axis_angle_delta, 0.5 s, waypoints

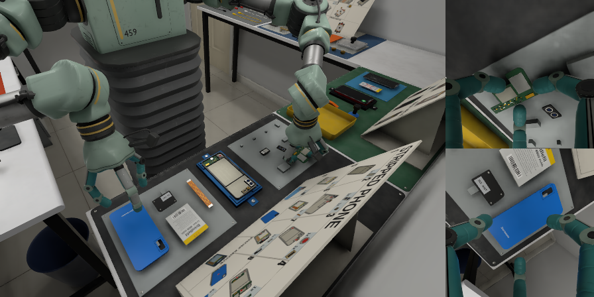R 440 -247 90, 32 -3 -95, 51 -84 20, 79, tips 0 -48 146, 41 24 146, -41 24 146. L 553 234 7, 0 25 -97, 0 -97 -25, 38, tips 0 26 132, 24 -14 133, -23 -14 133. Base. Camera 793 -271 517, -56 45 -70, 62 78 1

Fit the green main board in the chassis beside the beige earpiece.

right position: 0.0 0.0 0.0; gripper: 8.0; thumb: 0.0 0.1 0.0; index: 0.0 0.0 0.0; middle: 0.0 0.0 0.0
left position: 0.0 0.0 -0.1; rotation: 0.98 0.18 0.02 0.3; gripper: 1.9; thumb: 0.0 -0.4 -0.1; index: -0.7 0.3 -0.3; middle: 0.7 0.4 -0.3
